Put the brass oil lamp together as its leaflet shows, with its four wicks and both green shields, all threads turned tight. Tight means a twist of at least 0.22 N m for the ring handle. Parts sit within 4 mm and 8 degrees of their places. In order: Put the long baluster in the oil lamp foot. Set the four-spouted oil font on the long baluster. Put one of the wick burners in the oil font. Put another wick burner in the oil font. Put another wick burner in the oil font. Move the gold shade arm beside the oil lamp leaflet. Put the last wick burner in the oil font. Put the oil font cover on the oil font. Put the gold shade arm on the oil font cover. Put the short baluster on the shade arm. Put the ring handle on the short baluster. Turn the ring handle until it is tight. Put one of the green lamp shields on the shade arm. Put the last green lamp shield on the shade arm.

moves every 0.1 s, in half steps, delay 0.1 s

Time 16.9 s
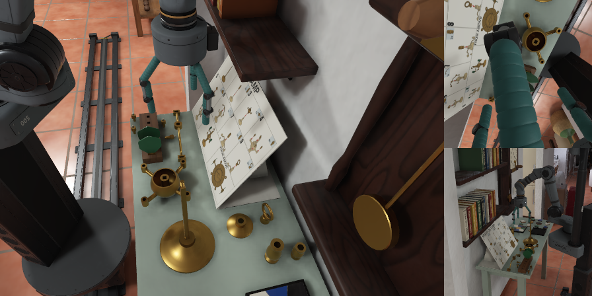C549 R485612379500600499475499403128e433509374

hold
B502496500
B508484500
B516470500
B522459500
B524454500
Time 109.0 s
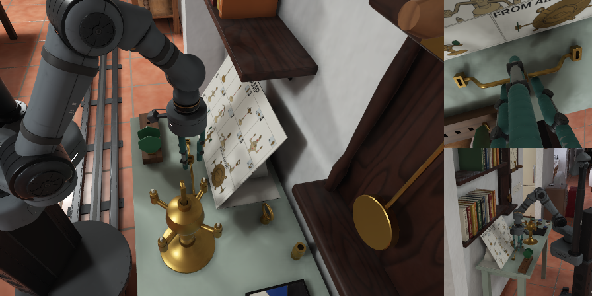C549 R486668388500600500565500424039e451554362

hold
hold
hold
hold
R500498500
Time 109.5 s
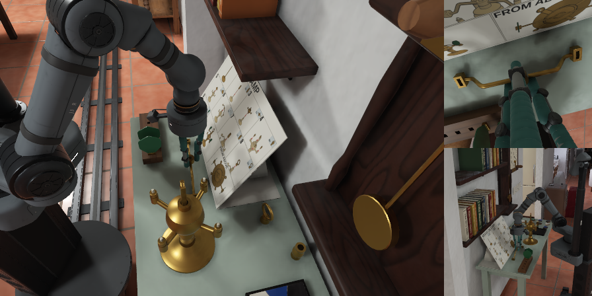C549 R486668388500600500565500424026e451554362

R500488500
R502478501
R500476500
R500478500
R500486500
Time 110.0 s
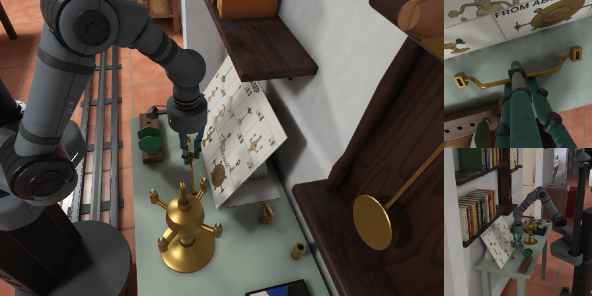C549 R486665388500600500565500424026e450552361

hold
hold
hold
R498482499
R497460497500498500500
R490438491
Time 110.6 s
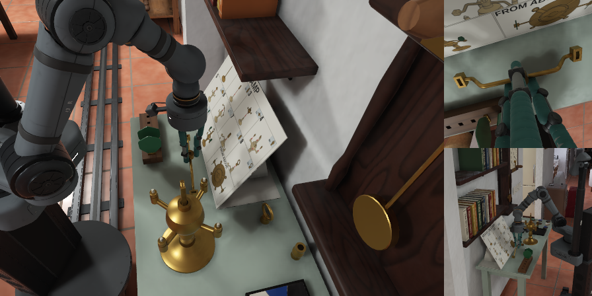C549 R486662388500600500565500424026e449551360

R484422483500498500500
R476412474500498500500
R470408466
R468410459498498501500
R469414451498496501500
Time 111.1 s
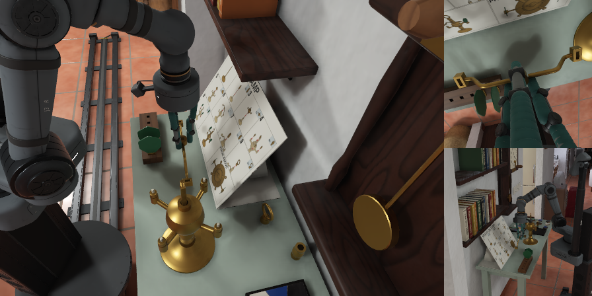C549 R481641383501600500566499425026e436544350

R469418443499496502500
R469422437
R475428428499498502500
R483432422498496501500
R495438417498496501500
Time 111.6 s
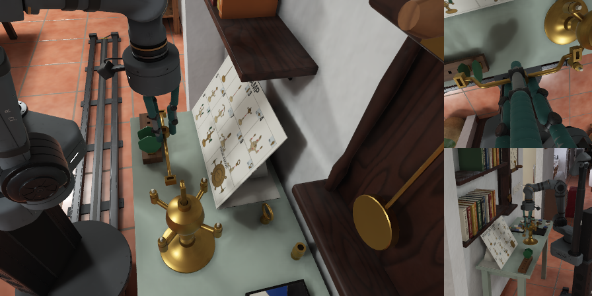C549 R474619367502600501568499427026e421541337

R506444414
R520450412498498501500
R532454412498496501500
R544460413498496499500
R552468415498496499500
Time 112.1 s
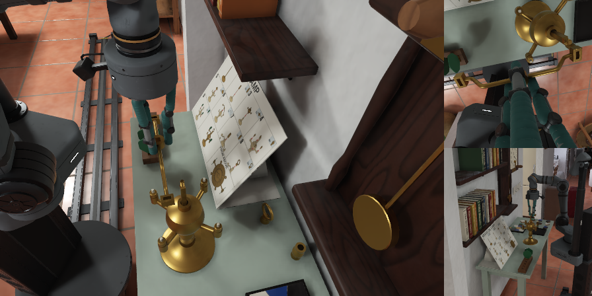C549 R476604344501600500571500429026e419541330

R551490427498496499500
R546514443
R529526467499498498500
R512528487
R501518498
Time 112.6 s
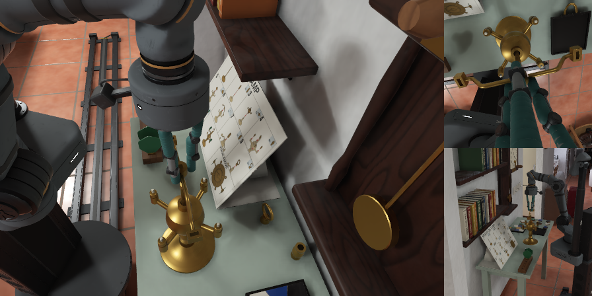C549 R488603327500600500573500432026e430543326

hold
R500500500
hold
hold
hold
R500506500
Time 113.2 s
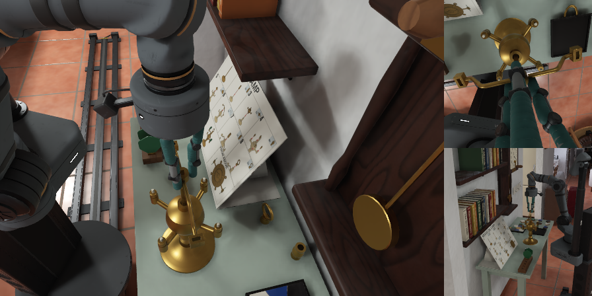C549 R488605327501600500573499432026e429543326

R500514500499500502500
R500520500
R499524502
R500524500
R500522500
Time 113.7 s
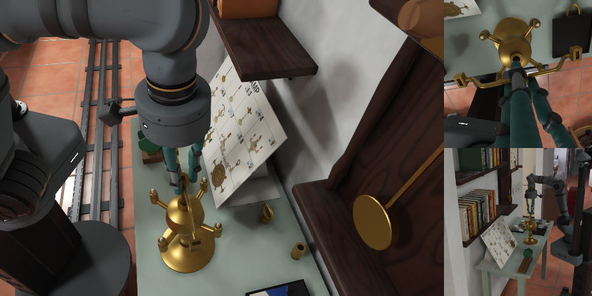C549 R488610327500600500573499432026e429543326

R500522500
R500526500
R500538500
R500546500
R500542500
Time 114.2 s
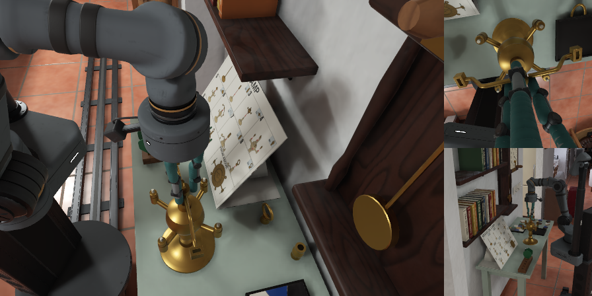C549 R488619327501600500573499432026e428543325

R500532500e501504490
R500522500
R500514500
R500508500
hold
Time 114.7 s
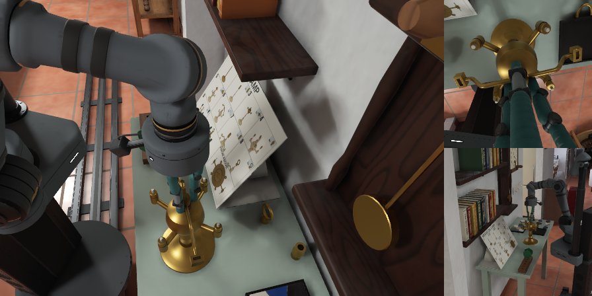C549 R488626327501600500573499432026e429544324

hold
R500500500500500500518
hold
hold
hold
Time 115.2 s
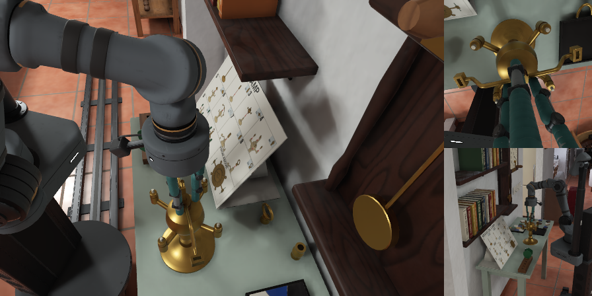C549 R488626327501600500573499432037e429544324

hold
hold
R500498500500498500500
R503486503501494498500
R511472505502490494500
R522464511503482490500
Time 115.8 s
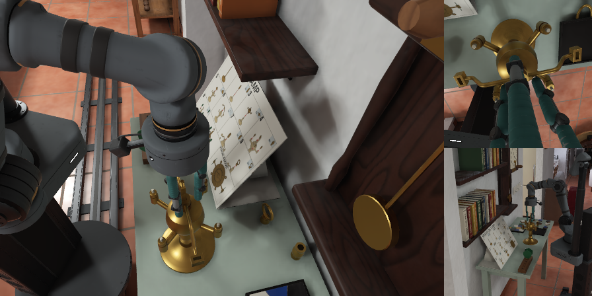C549 R488625327501600500575499433044e429544324

R536464513504474487500
R554478516503470484500
R565496513503470482500
R571516506501470482500
R571532498501470482500
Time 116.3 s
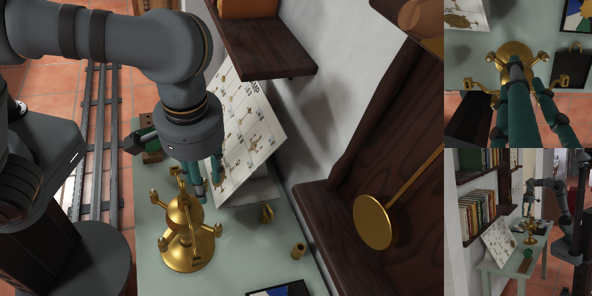C549 R500619331513599505587491452044e431544324

R570546489500468479500
R568554482500468479500
R565558477498470479500
R567562472496472478500
R565566471496470478500
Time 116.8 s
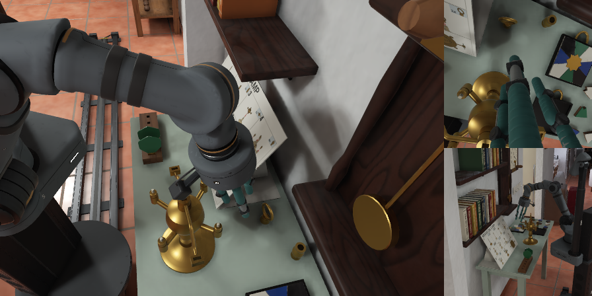C549 R518631328527596510595476480044e440549321

R563568469497470476500
R563568469495472476500
R563566471494472477500
R563566477492472477500
R564566481493472475500
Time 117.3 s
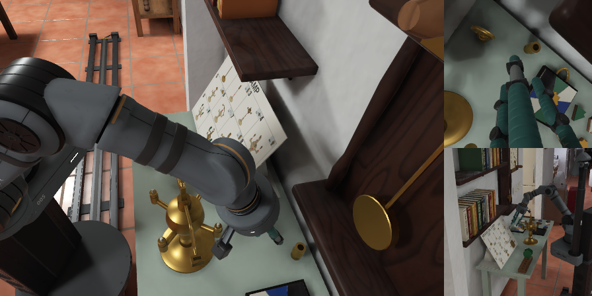C549 R536649321541590516590458507044e451559314

R558562488492476477500
R548556493492480479500
R535544502494484484500
R522528502495490488500
R510514501
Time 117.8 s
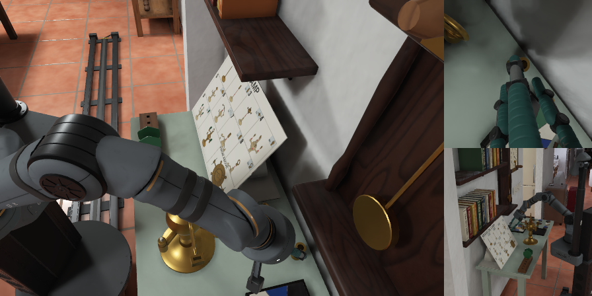C549 R549665319552583521578444529044e460575310

R502504501
hold
hold
hold
hold
R505510504
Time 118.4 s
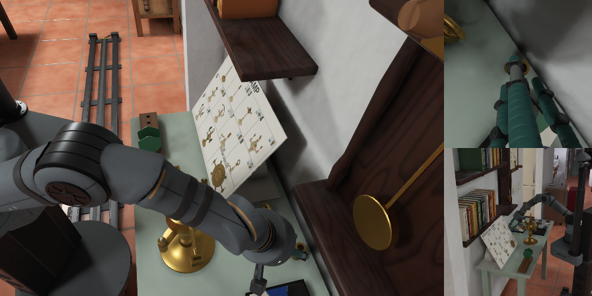C549 R551666319554582520576442531044e460577309

R511520505501498502500
R515526506
R517526507
R515522506
R512516503
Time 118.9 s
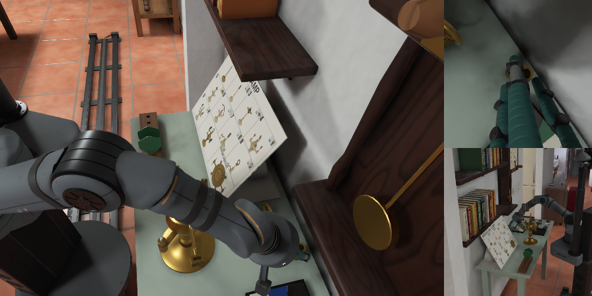C549 R553672320553582522576443531044e464581310

R506510502
R502504501
hold
R500498500500500500476
hold
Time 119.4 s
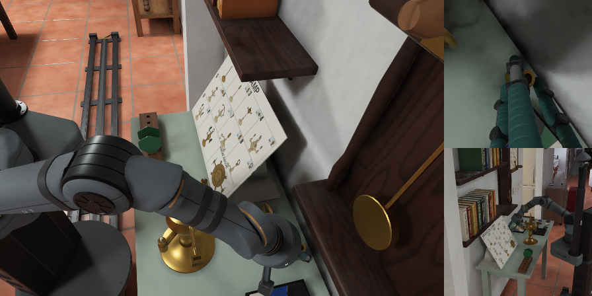C549 R555674321553582521576443531044e465583310

R500500500
hold
hold
hold
hold
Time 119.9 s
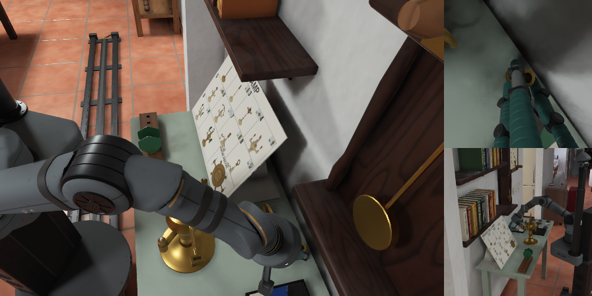C549 R555674321553582521576443531031e465583310

hold
R500500500
R494490498
R487480496
R483474493
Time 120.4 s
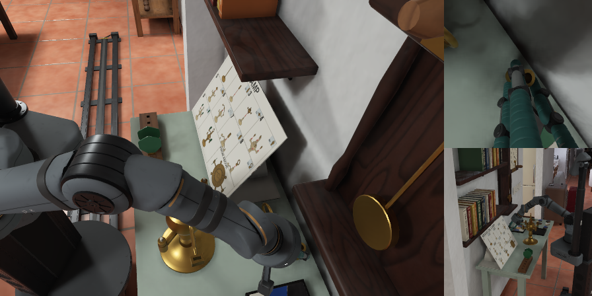C549 R555673321553582521576443531030e465582310

R485478494
R493488496
hold
hold
R493488504499506502500
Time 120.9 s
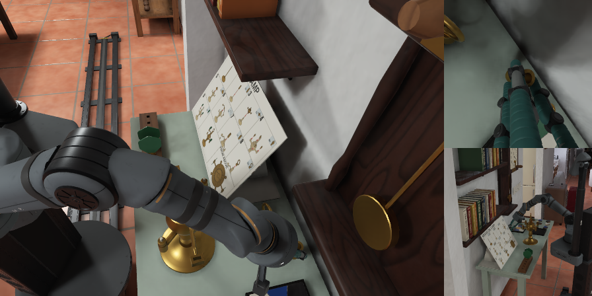C549 R552669319553582521576443531030e462579309

R482474505499512502500
R468452509499518504500
R455436512500520506500
R447424516500522506500
R443418517498522506500
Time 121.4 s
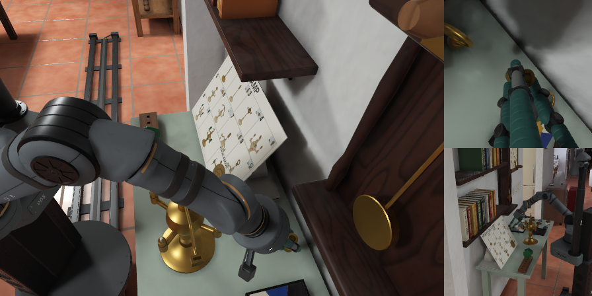C549 R546659321553583515580445522030e455567314

R441416516499522504500
R439418515499522504500
R437418515499522504500
R438418513499524504500
R438418513499524504500
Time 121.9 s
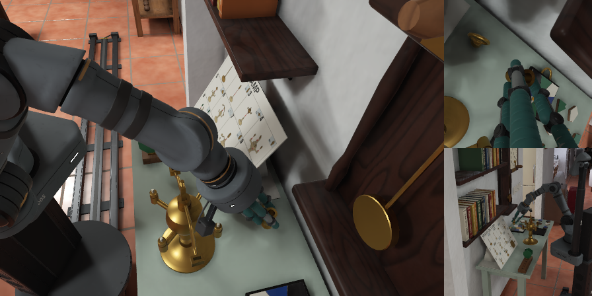C549 R530637325554584504584446505030e437548322

R436420510499524504500
R435422508499522502500
R433422507500522500500
R429422506500524500500
R428424504498526499500e437500496
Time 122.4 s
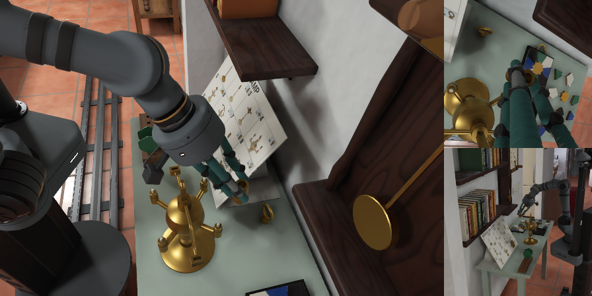C549 R513615328553585492584447488030e416541325

R427428501498526499500e445504482
R423436498498526499500e452504471
R424454494501520498500e456504466
R435476495500514500500e462504466
R459504496e480502475
